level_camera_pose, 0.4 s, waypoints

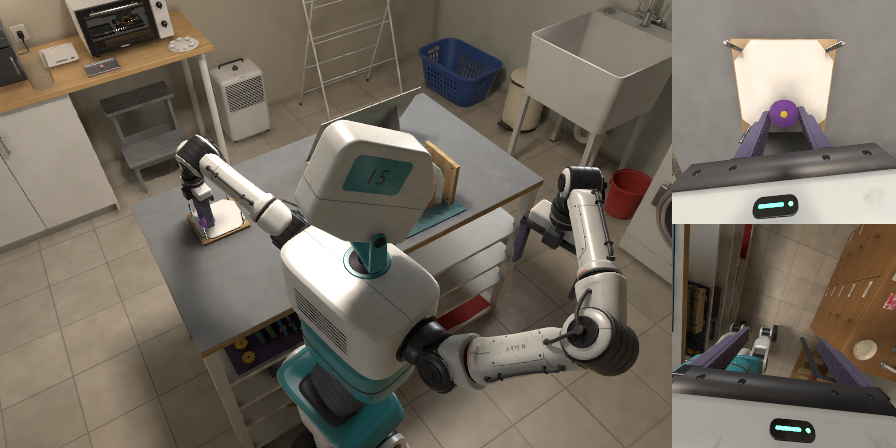R 420 893 706, 0 100 0, 66 0 -75, 128. L -490 1234 1245, 0 100 -1, 64 -1 -77, 52. Base. Camera 2132, -3 72 70, 100 4 0
R605723427500600500566500425128 L377809561500600499564499423052 B500500500

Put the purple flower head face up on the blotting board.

L377809561500600499564500423064
